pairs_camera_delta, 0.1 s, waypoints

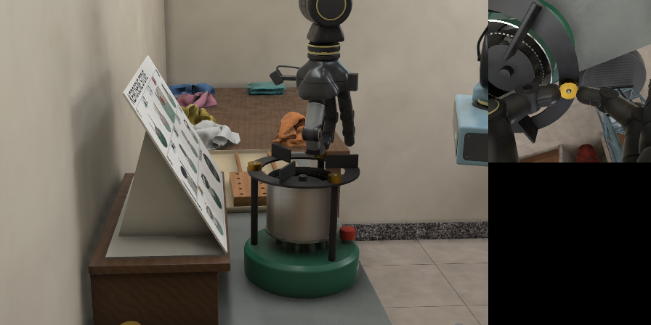R 149 -25 1295, 2 95 31, 38 -29 88, 18, tips 0 -23 159, 30 108 171, 0 18 161, -30 99 175. Base. Camera 1369, 0 -96 -29

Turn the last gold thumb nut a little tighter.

position x=-1 y=+1 z=+1 grip=+15 thumb thumb_x=+0 thumb_y=-8 thumb_z=-1 index index_x=+0 index_y=+8 index_z=-6 middle middle_x=+0 middle_y=+9 middle_z=-1 ring ring_x=+0 ring_y=+13 ring_z=-8 | base forward=+0 left=+0 turn_left=+0.0
